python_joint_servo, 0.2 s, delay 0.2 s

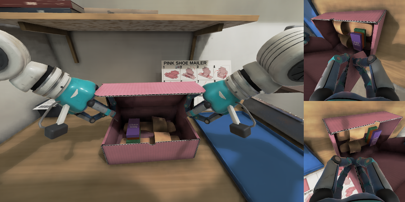R joints 43 56 -57 128 46 -58 36, 416 -133 160, 42 48 -77, 59 50 63, 2, tips 0 -9 119, 2 0 116, 0 7 117, -21 0 121. L joints 23 28 -27 125 41 -84 8, 422 106 170, 41 -50 -76, -55 53 -65, 0, tips 0 5 115, 11 0 121, 0 -9 120, -11 0 117. Torso joints 480. Base. Head -3 29. Camera 166 -5 341, 88 -4 -48, -5 -100 0
right.servo_j([0.745, 0.982, -0.989, 2.234, 0.807, -1.013, 0.637])
right.gripper.move(0.002)
right.move_thumb(0.000, -0.009, 0.119)
right.move_index(0.002, 0.000, 0.116)
right.move_middle(0.000, 0.007, 0.117)
right.move_ring(-0.021, 0.000, 0.121)
left.servo_j([0.401, 0.480, -0.472, 2.183, 0.718, -1.465, 0.138])
left.gripper.move(0.000)
left.move_thumb(0.000, 0.005, 0.115)
left.move_index(0.011, 0.000, 0.121)
left.move_middle(0.000, -0.009, 0.120)
left.move_ring(-0.011, 0.000, 0.117)
torso.move(0.480)
base.move(0.000, 0.000, 0.000)
head.move(-0.049, 0.498)

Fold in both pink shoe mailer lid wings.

right.servo_j([0.685, 0.983, -1.007, 2.232, 0.746, -0.932, 0.592])
right.gripper.move(0.000)
right.move_thumb(0.000, 0.012, 0.101)
right.move_index(-0.023, 0.000, 0.089)
right.move_middle(0.000, -0.022, 0.090)
right.move_ring(0.023, 0.000, 0.086)
left.servo_j([0.347, 0.493, -0.501, 2.178, 0.689, -1.390, 0.084])
left.move_thumb(0.000, -0.010, 0.104)
left.move_index(-0.025, 0.000, 0.084)
left.move_middle(0.000, 0.024, 0.086)
left.move_ring(0.022, 0.000, 0.091)
